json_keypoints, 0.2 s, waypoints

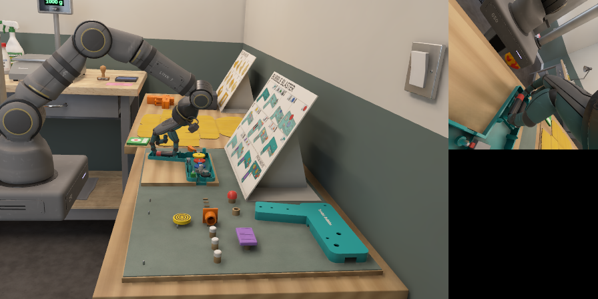R 407 145 46, 3 25 -97, -99 16 1, 29, tips 13 11 105, 13 68 105, 5 38 53. Base. Camera 451 -1063 442, 10 95 -30, 99 -9 5
{"arm": {"points": [403.0, 114.6, 162.1, 431.1, 141.0, 45.9, 382.8, 149.1, 46.4], "thumb": [13.4, 11.0, 104.5], "index": [12.5, 67.6, 105.1], "middle": [5.4, 37.6, 53.1]}, "base": [0.0, 0.0, 0.000]}

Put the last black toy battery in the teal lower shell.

{"arm": {"points": [404.8, 115.4, 164.7, 424.1, 142.5, 48.2, 391.0, 148.0, 48.8], "thumb": [14.0, 23.1, 103.1], "index": [13.8, 56.3, 104.1], "middle": [5.4, 37.7, 53.0]}, "base": [-0.2, -0.1, 0.000]}
